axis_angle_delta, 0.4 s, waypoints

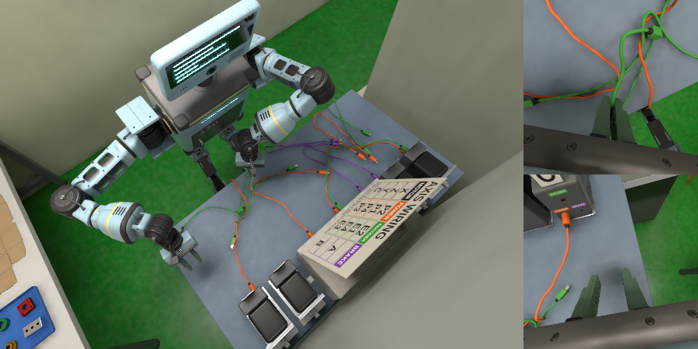R 483 -407 158, 50 0 -87, 0 -100 0, 31. L 328 -15 108, 12 -9 -99, -64 -77 -1, 4. Base. Camera 805 -272 1198, -37 23 -90, 64 76 -7

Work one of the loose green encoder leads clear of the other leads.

right position: 0.0 0.0 0.0
left position: -2.5 1.4 -4.2; rotation: 0.42 0.91 0.03 0.5; gripper: 0.0
base: 0.0 0.0 0.0
